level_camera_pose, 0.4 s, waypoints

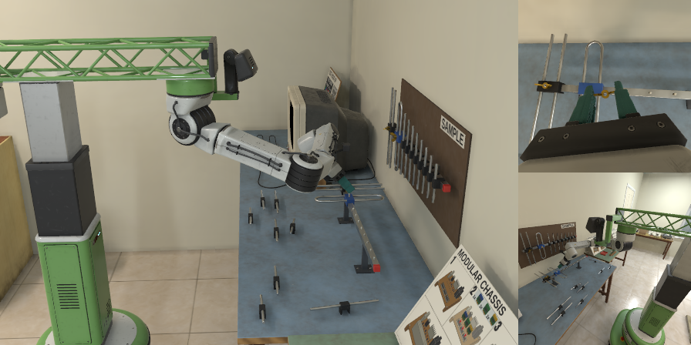R 301 796 1903, 61 78 15, 24 0 -97, 35. Base. Camera 978, -1 36 93, 100 2 0
R575699726561578515524500403035 B500500500

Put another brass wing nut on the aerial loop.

R573701735561578515524500403025
